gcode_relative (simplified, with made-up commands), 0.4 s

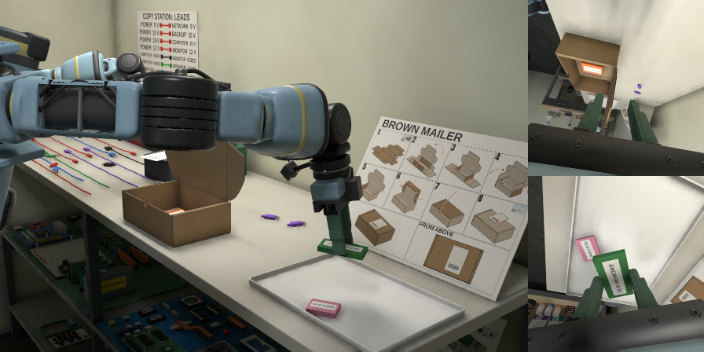R 517 -539 113, 11 -17 -98, 86 50 1, 41. L 558 178 198, 2 -71 -71, 100 1 1, 37. Base. Camera -192 -1213 495, 60 76 -26, 79 -62 1

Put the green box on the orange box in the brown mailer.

T1 G91 G1 X-13.5 Y109.2 Z-0.6 A3.0 B1.8 C-3.8 S34.8
